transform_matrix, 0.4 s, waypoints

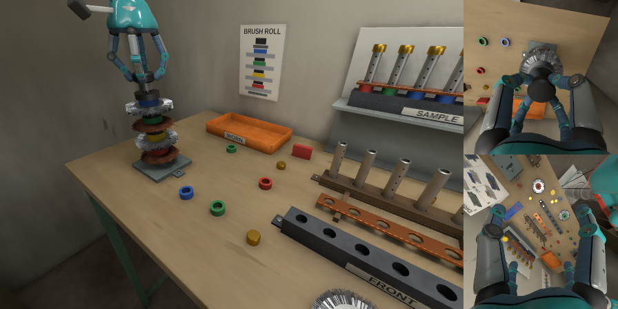R 353 -270 558, 0 0 -100, 0 100 0, 126, tips 0 -73 123, 72 0 123, 0 72 123, -72 0 123. L 460 409 226, -2 0 -100, -67 74 1, 35, tips 0 25 123, 23 0 123, 0 -24 122, -26 0 123. Base. Head 28 31. Camera 155 42 304, 75 40 -52, 47 -88 0
right matrix: -1.000 -0.001 -0.003 0.353 -0.001 1.000 0.000 -0.270 0.003 0.000 -1.000 0.558; gripper: 0.126; thumb: 0.000 -0.073 0.123; index: 0.072 0.000 0.123; middle: 0.000 0.072 0.123; ring: -0.072 0.000 0.123
left matrix: -0.740 -0.672 -0.018 0.460 -0.673 0.740 0.000 0.409 0.013 0.012 -1.000 0.226; gripper: 0.035; thumb: 0.000 0.025 0.123; index: 0.023 0.000 0.123; middle: 0.000 -0.024 0.122; ring: -0.026 0.000 0.123
base: 0.000 0.000 0.000
head: 0.486 0.549

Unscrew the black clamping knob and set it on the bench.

right matrix: -1.000 -0.001 -0.002 0.354 -0.001 1.000 0.000 -0.270 0.002 0.000 -1.000 0.558
left matrix: -0.769 -0.639 -0.006 0.462 -0.639 0.769 -0.009 0.410 0.011 -0.003 -1.000 0.227; gripper: 0.041; thumb: 0.000 0.028 0.123; index: 0.027 0.000 0.123; middle: 0.000 -0.027 0.123; ring: -0.029 0.000 0.123
head: 0.483 0.549
